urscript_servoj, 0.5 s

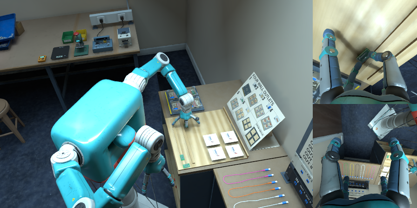R joints 96 53 -49 103 113 -114 -11, 382 -172 1314, 0 0 -100, 0 100 0, 126, tips 0 -73 123, 72 0 123, 0 72 123, -72 0 123. L joints -16 80 -22 118 -118 62 -30, 228 483 863, 0 0 -100, 48 -87 0, 27, tips 0 20 123, 84 0 118, 0 -20 123, -84 0 118. Torso joints 568. Base. Camera 682 -598 2170, -38 62 -69, 88 47 -7
servoj([1.6742, 0.9228, -0.8584, 1.7985, 1.9706, -1.9983, -0.1990]) # right
rq_move(0) # right
set_thumb([0.000, -0.073, 0.123]) # right
set_index([0.072, 0.000, 0.123]) # right
set_middle([0.000, 0.072, 0.123]) # right
set_ring([-0.072, 0.000, 0.123]) # right
servoj([-0.2732, 1.4050, -0.3901, 2.0608, -2.0606, 1.0894, -0.5246]) # left
rq_move(201) # left
set_thumb([0.000, 0.020, 0.123]) # left
set_index([0.084, 0.000, 0.118]) # left
set_middle([0.000, -0.020, 0.123]) # left
set_ring([-0.084, 0.000, 0.118]) # left
set_torso([0.568])
set_base([0.000, 0.000, 0.0000])

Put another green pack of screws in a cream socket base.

servoj([1.6706, 0.9231, -0.8594, 1.8019, 1.9682, -1.9955, -0.1988]) # right
servoj([-0.6650, 1.6773, -0.1754, 2.0206, -1.8365, 0.7782, -0.6534]) # left
rq_move(231) # left
set_thumb([0.000, 0.010, 0.118]) # left
set_index([0.078, 0.000, 0.121]) # left
set_middle([0.000, -0.005, 0.115]) # left
set_ring([-0.079, 0.000, 0.121]) # left
set_torso([0.569])
set_base([0.000, 0.000, -0.0005])
